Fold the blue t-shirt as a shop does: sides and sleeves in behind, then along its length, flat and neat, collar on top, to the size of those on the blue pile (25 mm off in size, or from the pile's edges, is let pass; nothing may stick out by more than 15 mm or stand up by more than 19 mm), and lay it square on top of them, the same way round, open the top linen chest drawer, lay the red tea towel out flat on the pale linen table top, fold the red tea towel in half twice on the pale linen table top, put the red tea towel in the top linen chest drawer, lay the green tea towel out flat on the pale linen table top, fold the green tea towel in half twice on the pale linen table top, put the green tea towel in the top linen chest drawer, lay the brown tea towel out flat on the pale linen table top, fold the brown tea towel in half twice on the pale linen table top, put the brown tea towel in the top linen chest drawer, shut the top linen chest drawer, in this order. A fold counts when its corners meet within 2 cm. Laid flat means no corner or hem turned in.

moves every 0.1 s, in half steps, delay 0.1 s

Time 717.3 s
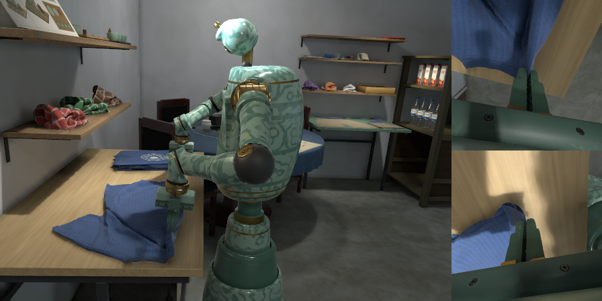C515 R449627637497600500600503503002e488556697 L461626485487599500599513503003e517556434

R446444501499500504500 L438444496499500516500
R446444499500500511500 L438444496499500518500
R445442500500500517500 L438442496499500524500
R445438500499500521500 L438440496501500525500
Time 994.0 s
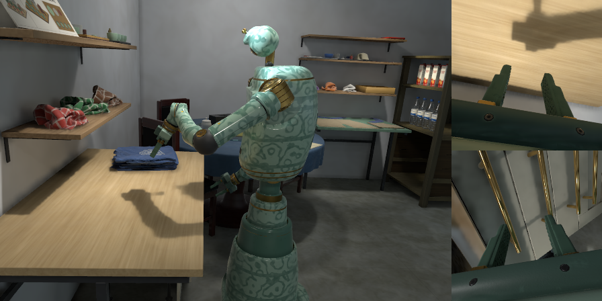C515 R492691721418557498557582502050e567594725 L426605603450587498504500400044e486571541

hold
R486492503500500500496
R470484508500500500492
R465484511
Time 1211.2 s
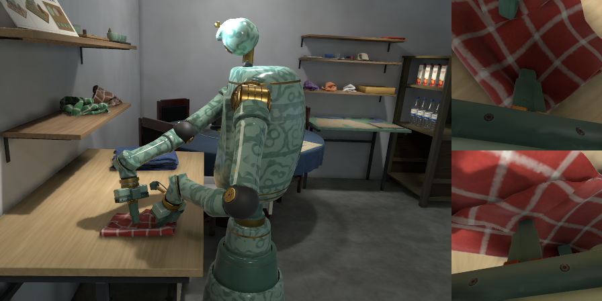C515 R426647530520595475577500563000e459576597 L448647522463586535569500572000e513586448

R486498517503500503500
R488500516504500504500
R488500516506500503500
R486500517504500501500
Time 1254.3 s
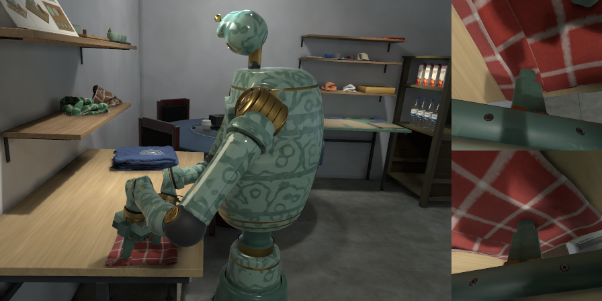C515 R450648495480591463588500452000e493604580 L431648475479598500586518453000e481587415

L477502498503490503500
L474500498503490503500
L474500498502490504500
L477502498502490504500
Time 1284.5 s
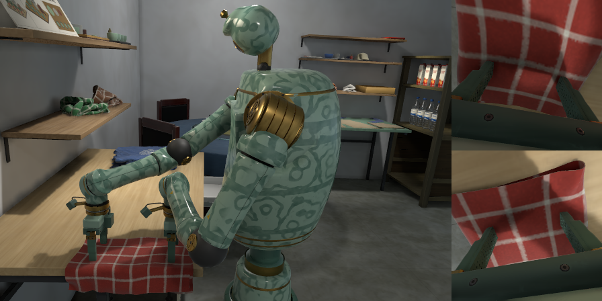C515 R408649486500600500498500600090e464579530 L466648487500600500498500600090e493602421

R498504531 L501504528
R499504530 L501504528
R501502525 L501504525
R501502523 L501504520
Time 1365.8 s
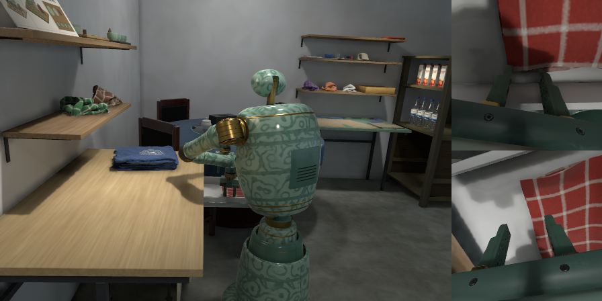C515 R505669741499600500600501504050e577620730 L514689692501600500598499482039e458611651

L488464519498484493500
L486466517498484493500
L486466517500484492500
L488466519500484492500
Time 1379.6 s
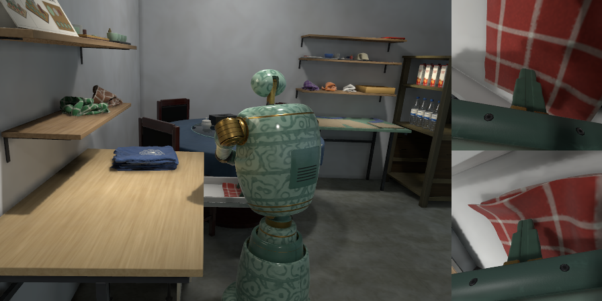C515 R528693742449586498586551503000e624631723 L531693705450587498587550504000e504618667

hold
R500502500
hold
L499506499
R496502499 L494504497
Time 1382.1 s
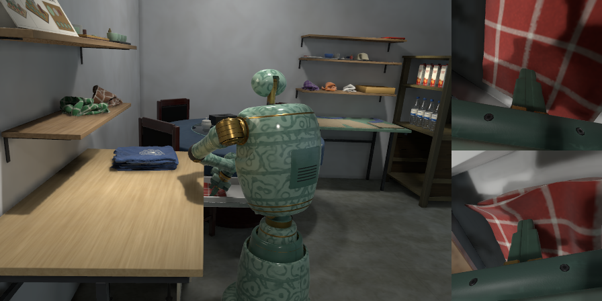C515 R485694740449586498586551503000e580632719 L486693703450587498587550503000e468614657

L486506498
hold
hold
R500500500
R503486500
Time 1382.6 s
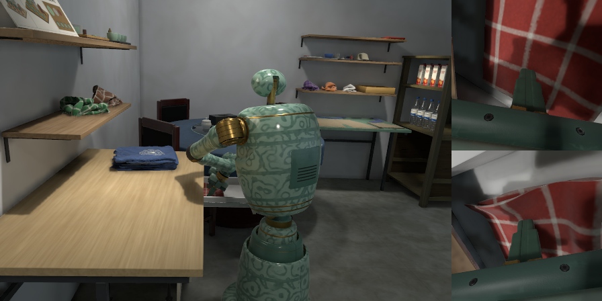C515 R483694740449586498586551503000e579632719 L484693703450587498587550503000e467614657

R504468501
R509460503
R516464501500500497500
R530474501500500489500
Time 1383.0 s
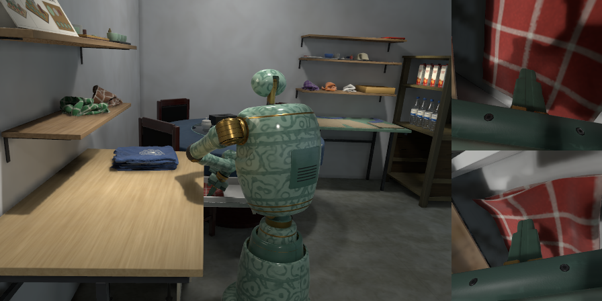C515 R485688740449586499586551503000e582631722 L484693703450587498587550503000e467614657

R544482500499500480500
R567484503499500475500
R584486502501500473500
R596490503501498473500
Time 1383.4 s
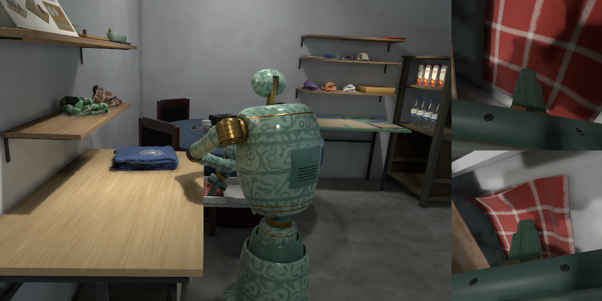C515 R496683741462592499592538503000e589630726 L484693703450587498587550503000e467614657

R600492502499498472500
R595494502499500472500
R584498502501500473500
R571508504499500477500e528496508
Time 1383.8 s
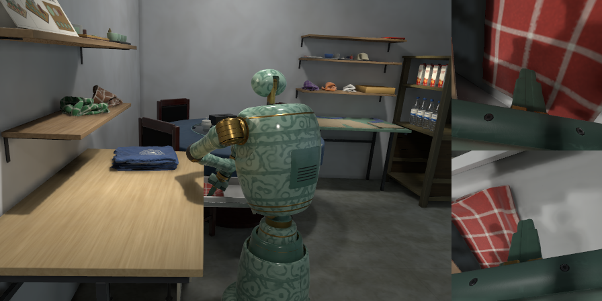C515 R516681741480598500598520504000e600627730 L484693703450587498587550503000e467614657

R560516504498500482500
R551526502498500484500
R547530500500500486500
R544528500501500487500
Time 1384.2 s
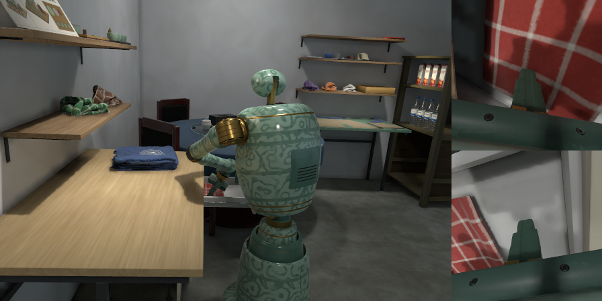C515 R529685742492600500600508504000e605628730 L484693703450587498587550503000e467614657

R540522502501500487500
R535514500
R530508501
R525502499
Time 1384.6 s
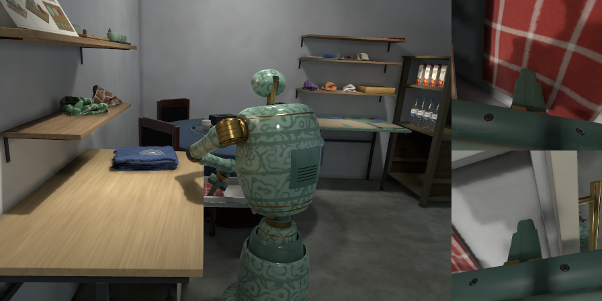C515 R537689742499600500600501504000e609627730 L484693703450587498587550503000e467614657

R524500501
R526500502
R530500501
R531500502
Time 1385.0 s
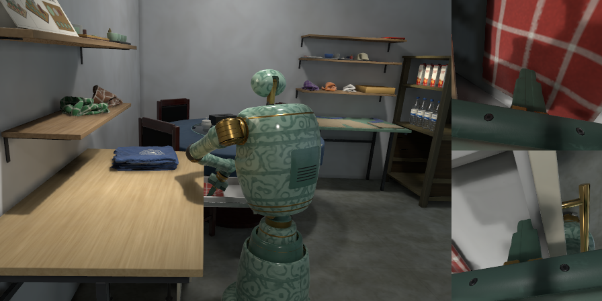C515 R542689742499600500600501504000e614627730 L484693703450587498587550503000e467614657

R530500501 L497504497
R530502501
R530502501
R530502501
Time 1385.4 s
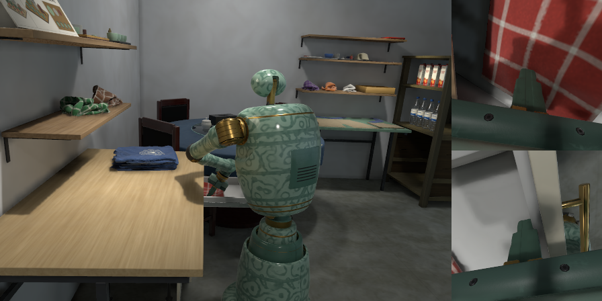C515 R547689743499600500600501504000e619625730 L484693703450587498587550503000e467614657

R530502501
R528502499
R530502501
R530502501
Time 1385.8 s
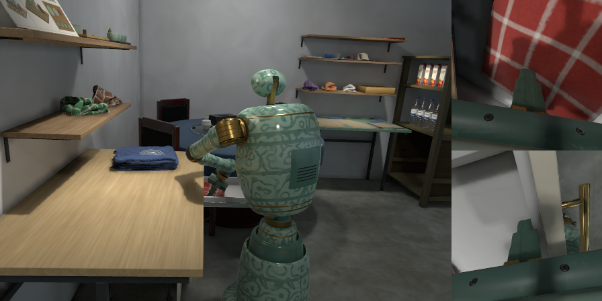C515 R553689743499600500600501504000e625624730 L484693703450587498587550503000e467614657

R530502501
R530502501
R528502499
R520502499
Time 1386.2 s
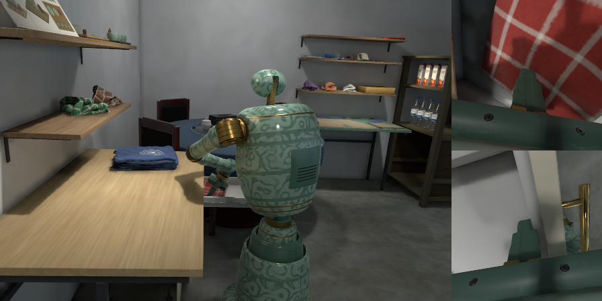C515 R558689743499600500600501504000e630622730 L484693703450587498587550503000e467614657

hold
hold
hold
R494488497499500501500
R486474498499500504500
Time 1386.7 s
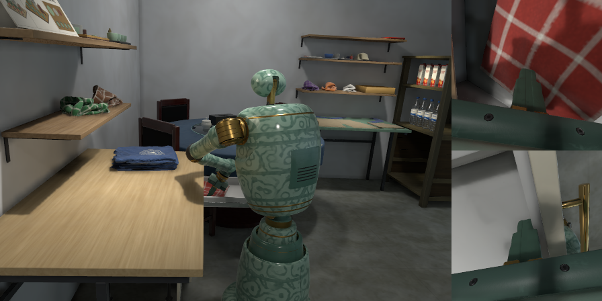C515 R560689743499600500600501504000e630622730 L484693703450587498587550503000e467614657

R476468499500500506500
R470476499502500507500
R456486497500500511500
R442494497499500516500
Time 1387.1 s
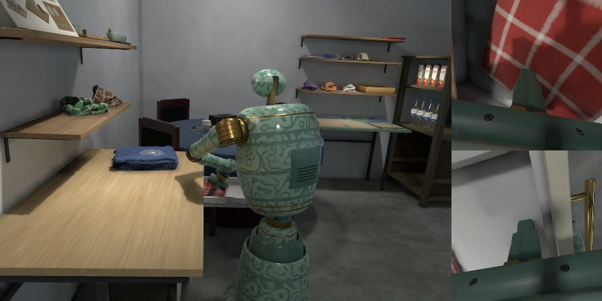C515 R555684743494600500600506504000e628622731 L484693703450587498587550503000e467614657

R428498498499500518500
R415500497499500518500
R404500494499500518500e439530489
R397500493499500518500
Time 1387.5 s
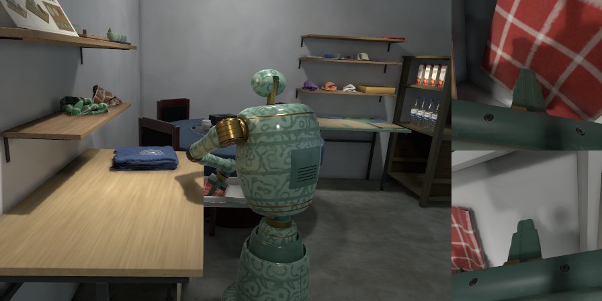C515 R538684742482598499598518504000e617627730 L484693703450587498587550503000e467614657

R392498494501500520500
R391500496501500520500
R395502494501500520500
R404500494501500520500
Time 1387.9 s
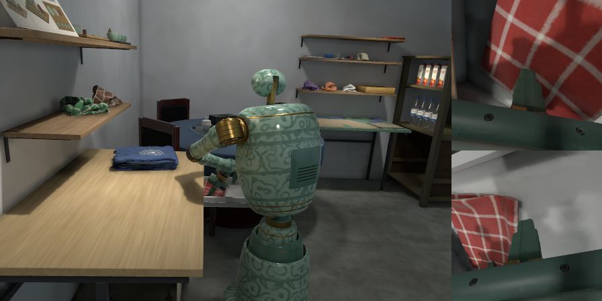C515 R516684741469595498595531503000e602631727 L484693703450587498587550503000e467614657

R416500495501500520500
R432502496502500518500
R449506498500502517500
R465508500500502514500
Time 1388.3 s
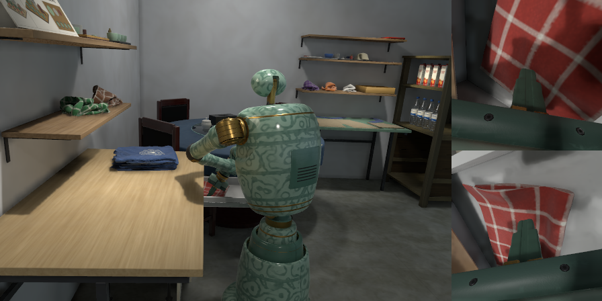C515 R499685740457590498590543504000e593632724 L484693703450587498587550503000e467614657

R479514499502500510500
R487520499
R492526500500500503500
R493528499499500504500
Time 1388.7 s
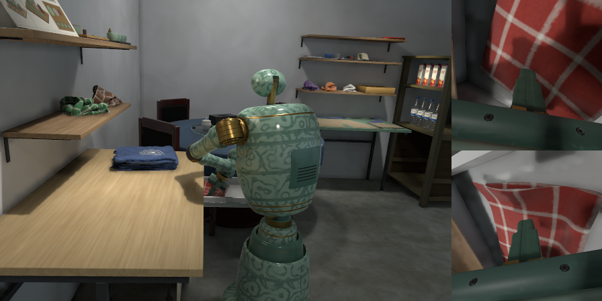C515 R495688740452587498587548504000e591634722 L484693703450587498587550503000e467614657

R494528500
R494524500500500503500
R489514500
R484506502
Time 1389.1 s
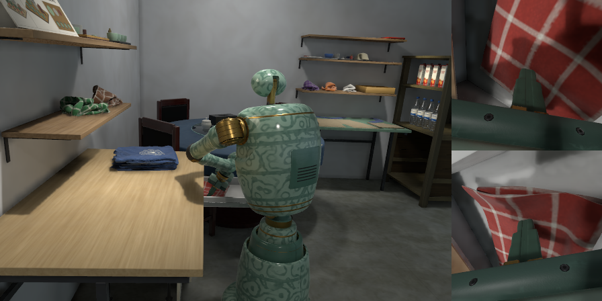C515 R493694740450586497586551503000e589635720 L484693703450587498587550503000e467614657

R482502502
R482502502
R482502502
R482502502
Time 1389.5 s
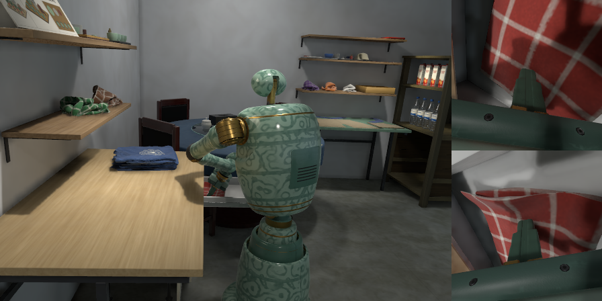C515 R490694740449586498586551503000e585634720 L484693703450587498587550503000e467614657

R482502502
R482502502
R482502502
R484502502
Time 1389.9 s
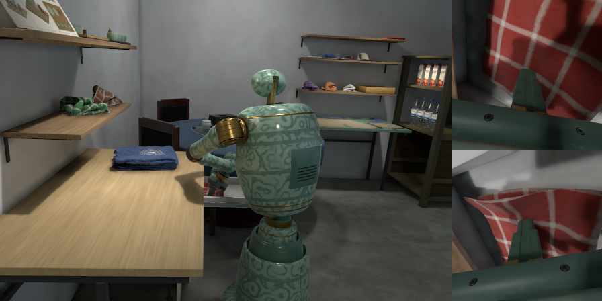C515 R486694740449586498586551503000e580632719 L484693703450587498587550503000e467614657

R490502502
hold
hold
hold
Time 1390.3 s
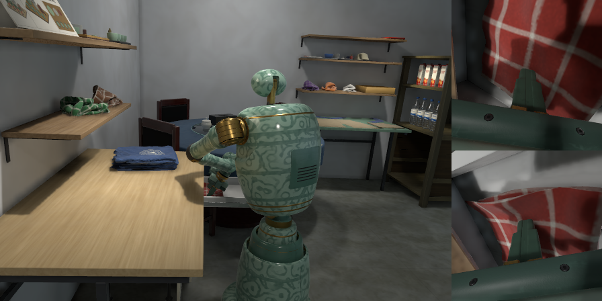C515 R484694741449586498586551504000e579632719 L484693703450587498587550503000e467614657

R504490498 L504494498
R508478497 L510484498
R513470498 L514472500
R516464498500500500510 L517466500500500500510e496478513
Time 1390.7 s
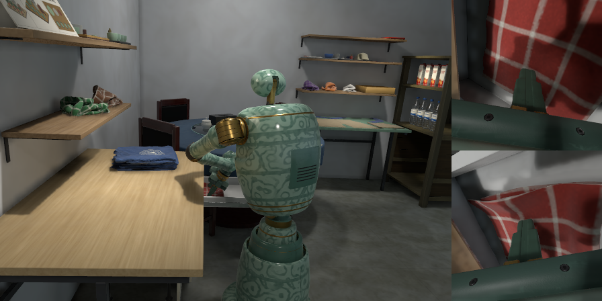C515 R485690740449586498586551503000e582632721 L486690703450587498587550503000e467613657

R517462500501500499507 L518462498501500499507
R518460501 L520460497500500497510
R523456502500500497500 L524458495
R526454502500500497511 L527454492499500499505
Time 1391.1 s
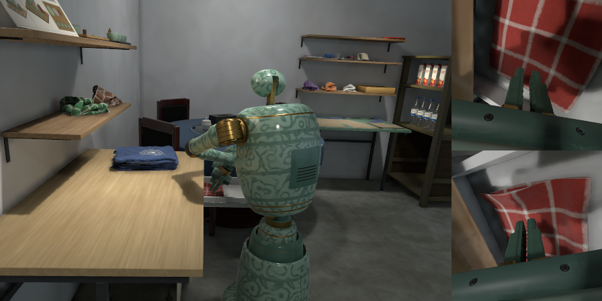C515 R489682741450587499587550504004e587631724 L490682703451587499587549503010e466607660

R527450506 L531450491
R528448508499500499506e523490516 L534448488500500497505
R531444508498500496500 L535444486
R531446508 L534444485
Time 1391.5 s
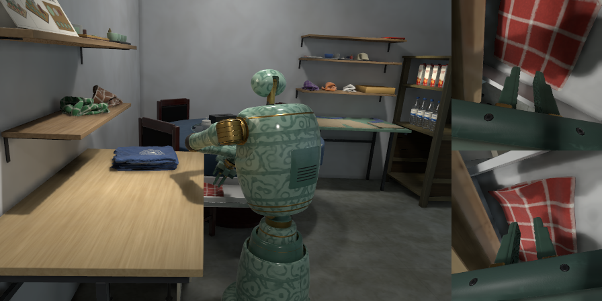C515 R496671742452588499588548503020e592629728 L497671700453588499588547503020e465600663

R519464507 L522464491
R506488503
hold
hold
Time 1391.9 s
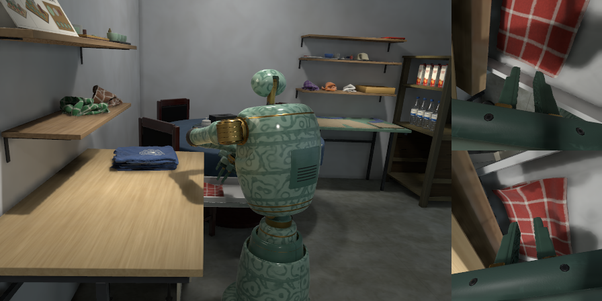C515 R498666743453588499588547503020e594627730 L499667699453588499588547503020e466596665

R501498499
hold
hold
L501498501
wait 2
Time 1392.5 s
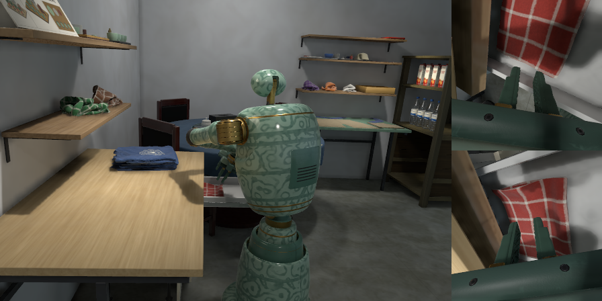C515 R498666743453588498588547503020e594627730 L500666700453588498588547503020e466596665

hold
R517480500504496493505 L504480493501504493505
R534462499508492486510 L508460486502510486510
R542450499511490483500 L509450484502512483500
R542454499511490483505 L509454484501512484505
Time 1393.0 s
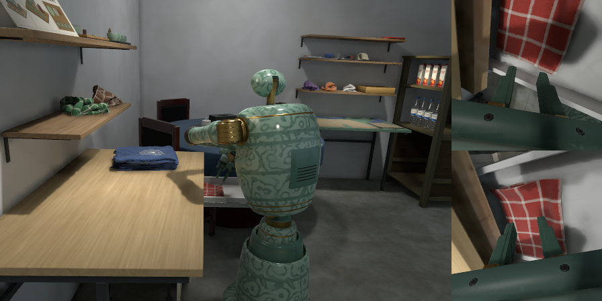C515 R502661743458591500591542508030e596623733 L501661698459591502591541500030e461593663

R542452502511490483500 L509454484501512484500e470484480
R541452500511490483505 L509454484501512484505e470488480
R544452500511490483500 L509452484501514484500e471484478
R541456500508490483500 L508456486502512486500e474484481
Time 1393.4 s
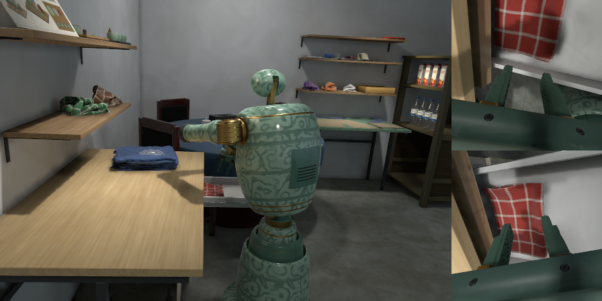C515 R511651744469595506594530518040e599616739 L503651695470595506595530492040e455589658

R527472501505494489500 L505470491
R510490498 L501492496500502497500
hold
L500500500
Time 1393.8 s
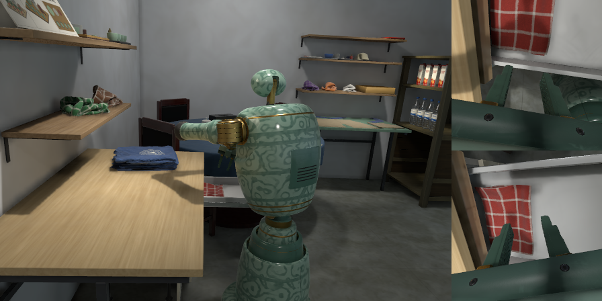C515 R515646744474596508595523522040e599613741 L503646693476597509596525487040e452588657

L501498499
R501492499e501486501 L501492499e503474503
R501478499e503466503 L501480499e506442503
R501464499e506448500 L500464500e508420500
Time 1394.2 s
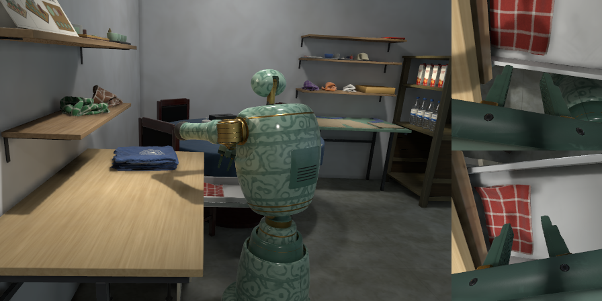C515 R515645744475596508595523522040e599609741 L503645693475597508596525488040e453582657

R500454497501500501500e504438498 L501456499e511414494
R501448499e504432498 L501448499500500500500e513410493
R500444500e503432497 L501444499e514414491
R501450499e503440494 L501450499e512428490
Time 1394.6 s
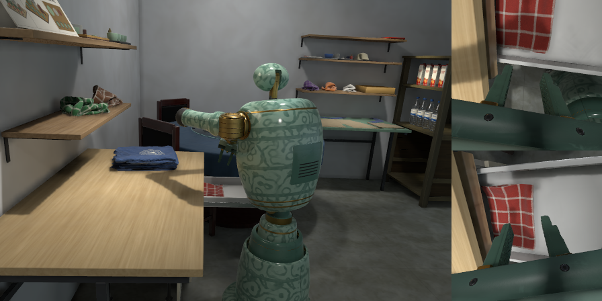C515 R515635744474596509595523522040e600595741 L504635693475596508596526487040e456563656

R501458499e503448491 L501458499e511438488
R500458500e503450491 L500458500e511442488
R500456500e500448492 L500456500e510442490
R500456497e500450492 L500456497e510442490
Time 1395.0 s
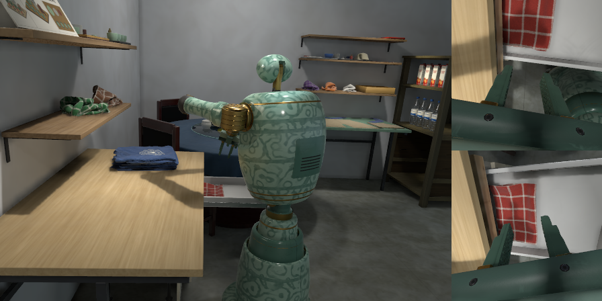C515 R516626744474596509595523522040e601584739 L504626693475597508596526488040e458550654

R500458497e501452490 L500458500e510446490
R501458499e501450490 L500458500e511444491
R500456500e500448492 L501456499e511442491
R500458500e500448492 L501456499e511444491
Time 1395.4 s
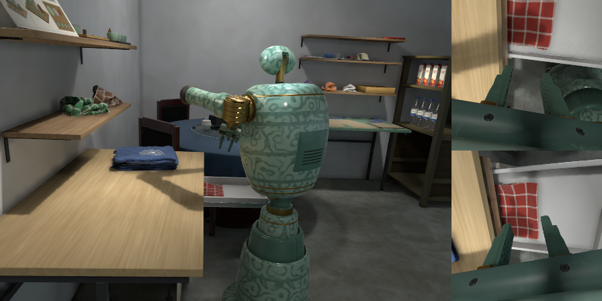C515 R516617744474596509595523522040e601574737 L504617693475597508596526488040e460538652

R501458499e500450492 L500456500e511446491
R501458499e500452492 L500460500e510446493
R500460500e500452492 L500458500e510444493
R500466500499500499500e500454492 L501464499e511450494
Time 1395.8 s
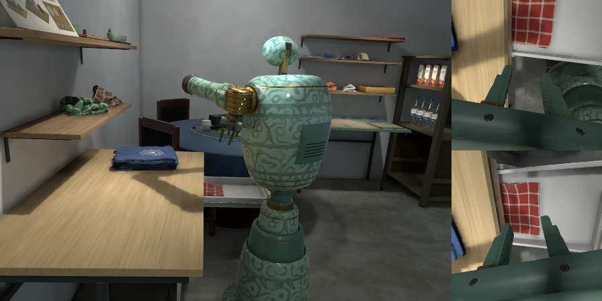C515 R515608744474596508595523522040e601563736 L504608693475597508596526487040e463526650

R501476499e500462492 L500476500e510458496
Re501480496 L500488500e507474498
R500498500 Le503488500
L500498500
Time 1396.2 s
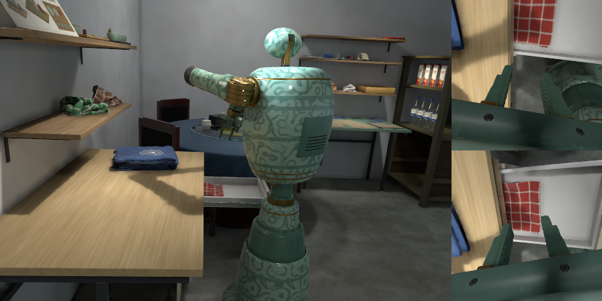C515 R516604744475597508595523522040e601558734 L504604693475597508596526488040e464520650

hold
hold
hold
B501500503
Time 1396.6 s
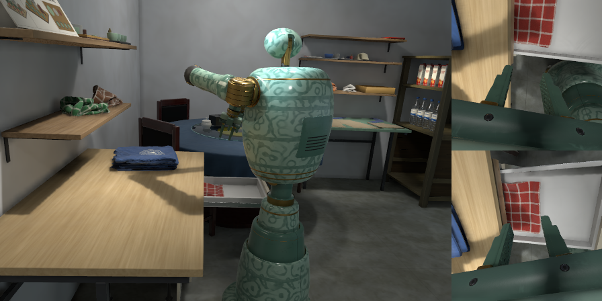C515 R516604744475596508595523522040e601558735 L504604693475597508596526487040e464520650

B503501511
B506503521
L499500499 B509505531
B512506540
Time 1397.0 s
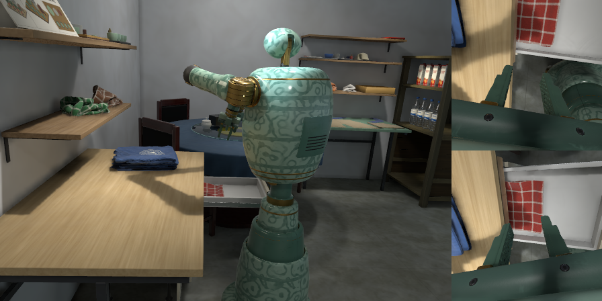C515 R509604742474596507594523526040e592558737 L499604692475596507596526492040e460520645

B515507550
B517509558
B519510565
B520511570
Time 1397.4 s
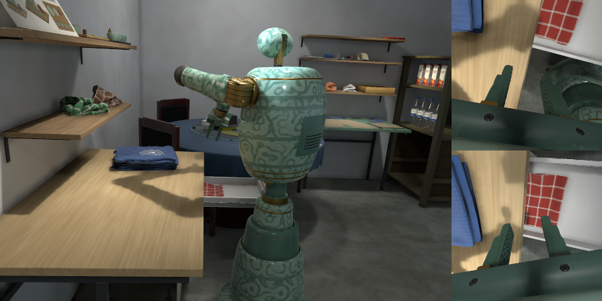C515 R483604735474596503589523540040e565558743 L481604683474597503596526506040e450520630

R500498497 B522512576
B523513580
B523512581
B524513583
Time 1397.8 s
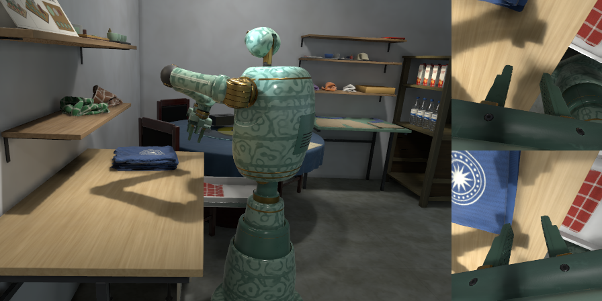C515 R449604716474596497578523559040e526558742 L459604665474597497593526528040e440520606

B524513583
B523513581
B522512576
B521511572
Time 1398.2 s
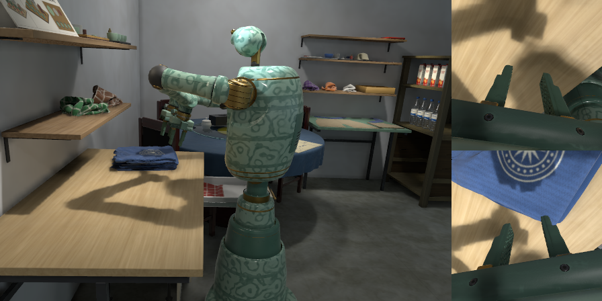C515 R418604688476597491561523576040e487558732 L440604641476597491583525549040e436520580

B519510567
B517509560
B515508552
B513507544
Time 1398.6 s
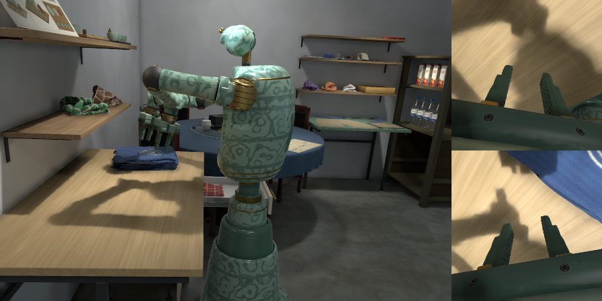C515 R399604662478597486546523586040e460558719 L429604620478597487572525564040e437520560

B510505535
B507503524
L504498501500500500500 B505502514
hold
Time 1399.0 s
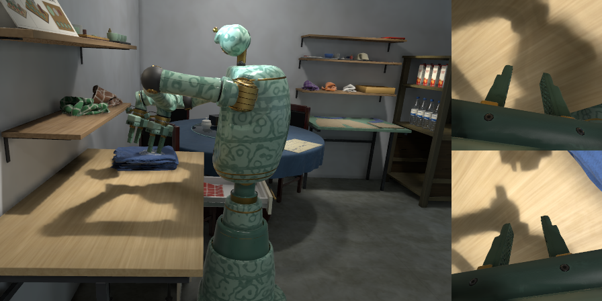C515 R392604647479597484537523590040e449558711 L426604608479597485566525571040e439520551

hold
hold
hold
hold
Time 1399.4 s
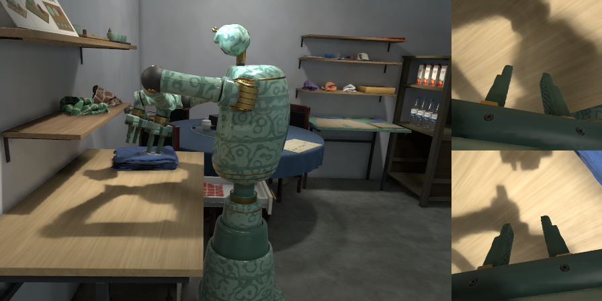C515 R392604647479596484537523590040e449558711 L426604608479597485566525571040e439520551

R509478508500496508503 L481486485497510509503
R516456515503494517506 L464472471496520516507
R517446519505494521500 L458464466495524520500
R515448519503492520504 L458466466495524520503
